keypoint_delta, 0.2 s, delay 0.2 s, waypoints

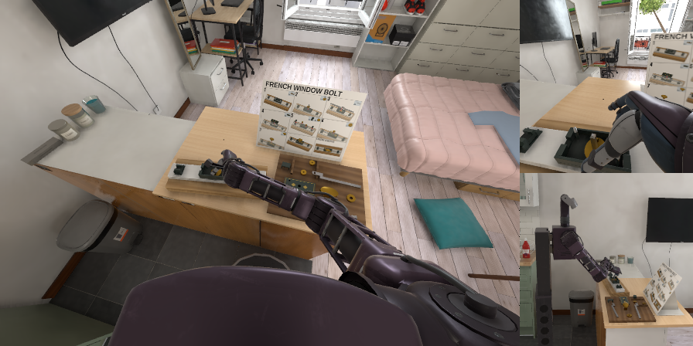R -161 549 379, -64 74 18, 27 0 96, 60, tips 13 -10 103, 13 88 104, 5 37 62, -8 34 55, -18 33 50. Base. Head 5 59. Camera 685, 0 86 52, 100 0 0

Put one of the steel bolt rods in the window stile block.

R622490518553531526530531448t501528487i501472488m500500499r500500500l500500500
